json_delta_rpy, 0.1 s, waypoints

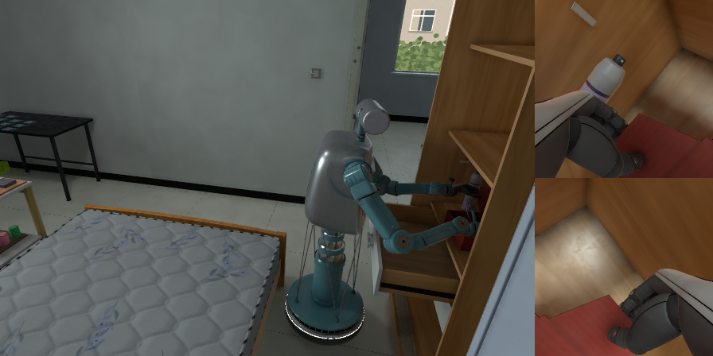R 719 -168 306, 73 66 -17, 67 -74 1, 5, tips 15 35 124, 20 54 125, 4 55 125. L 700 146 304, 91 -38 -18, -39 -92 -1, 18, tips 15 -29 125, 21 -64 125, 4 -60 126. Base. Camera -20 -1565 1118, -19 88 -44, 98 22 1

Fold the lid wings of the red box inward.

{"right": {"position": {"x": -1.0, "y": -0.2, "z": 0.0}, "rotation": {"roll": -0.1, "pitch": 0.1, "yaw": 0.2}, "grip": 0.00, "thumb": {"thumb_x": 1.1, "thumb_y": 11.7, "thumb_z": -3.7}, "index": {"index_x": -0.4, "index_y": -5.5, "index_z": -1.9}, "middle": {"middle_x": 0.2, "middle_y": -4.2, "middle_z": -2.0}}, "left": {"position": {"x": -0.6, "y": 0.0, "z": -0.1}, "rotation": {"roll": 0.1, "pitch": 0.1, "yaw": -0.3}, "grip": 0.00, "thumb": {"thumb_x": 1.0, "thumb_y": -12.4, "thumb_z": -4.1}, "index": {"index_x": -0.4, "index_y": 11.1, "index_z": -2.4}, "middle": {"middle_x": 0.0, "middle_y": 4.0, "middle_z": -3.1}}, "base": {"forward": -0.3, "left": -0.7, "turn_left": 0.1}}
